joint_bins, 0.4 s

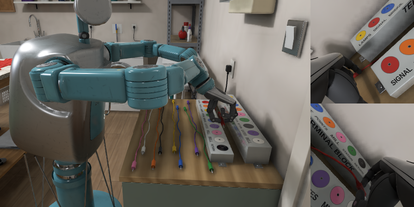R joints 111 27 -97 98 -127 82 -108, 628 -118 75, 6 -17 -98, 100 0 7, 2, tips 17 34 106, 19 57 108, 6 45 65. L joints 103 53 -91 100 63 -67 52, 614 271 29, -8 1 -100, -100 -1 8, 62, tips 15 6 124, 16 -99 125, 6 -44 74. Torso joints 175. Base. Camera 445 -842 436, -7 93 -37, 100 7 0

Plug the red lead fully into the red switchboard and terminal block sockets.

128 128 128 128 128 128 128 0 128 128 128 128 128 128 128 128 128 136 101 104 110 66 98 123 92 128 115 116 128 143 114 128 128 128 128 128 128 128
